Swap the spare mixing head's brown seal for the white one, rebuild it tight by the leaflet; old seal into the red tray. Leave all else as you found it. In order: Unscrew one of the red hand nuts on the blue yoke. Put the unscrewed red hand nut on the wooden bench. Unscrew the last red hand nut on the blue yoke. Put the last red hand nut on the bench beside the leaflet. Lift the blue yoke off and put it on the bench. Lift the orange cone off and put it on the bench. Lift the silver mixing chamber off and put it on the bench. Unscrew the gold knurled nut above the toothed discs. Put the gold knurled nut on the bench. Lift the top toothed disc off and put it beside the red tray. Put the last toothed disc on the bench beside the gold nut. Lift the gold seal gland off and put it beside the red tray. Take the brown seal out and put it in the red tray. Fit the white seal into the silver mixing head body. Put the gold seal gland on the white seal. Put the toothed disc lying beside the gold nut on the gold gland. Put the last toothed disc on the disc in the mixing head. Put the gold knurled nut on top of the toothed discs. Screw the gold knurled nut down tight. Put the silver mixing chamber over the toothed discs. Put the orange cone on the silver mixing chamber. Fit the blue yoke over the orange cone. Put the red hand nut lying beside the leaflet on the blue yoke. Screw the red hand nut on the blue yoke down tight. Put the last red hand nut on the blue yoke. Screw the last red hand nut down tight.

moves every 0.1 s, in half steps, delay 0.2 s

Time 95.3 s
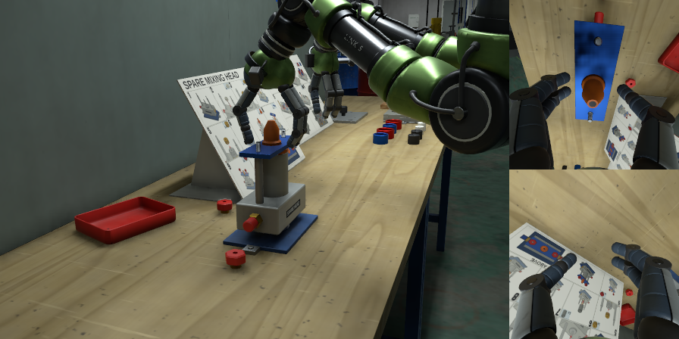C516 R540550552500600499534499406051t500465645i512533647m488533647e617521494 L506549468501600499408501540068t500543645i512458647m488458647e570527399

hold
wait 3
L501500498t500495500i500505500m500505500
L501502498
L501502498502500501500t500495500i500505500
Lt500495500i500505500m500505500
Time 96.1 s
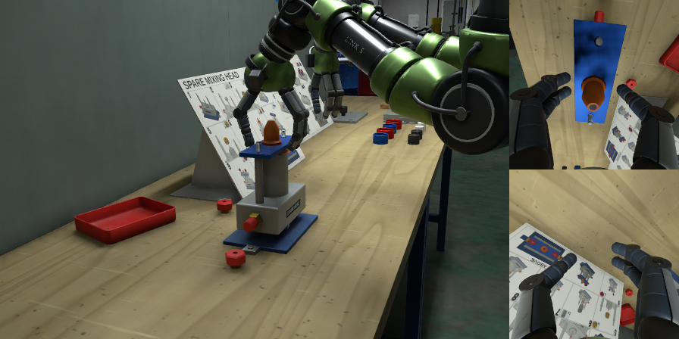C516 R540550552500600499534499406051t500465645i512533647m488533647e617521494 L506550468501600499408501540064t500541645i512460647m488460647e570527398

Lt500495500i500505500m500505500
Lt500495500i500505500m500505500
Lt500495500i500505500m500501499
Lt500495499i500504499m500505499
Lt500488497i500509498m500510498
L503494499t500483496i500513497m500514497
L503472499
L503444499t500484496i500514497m500515497
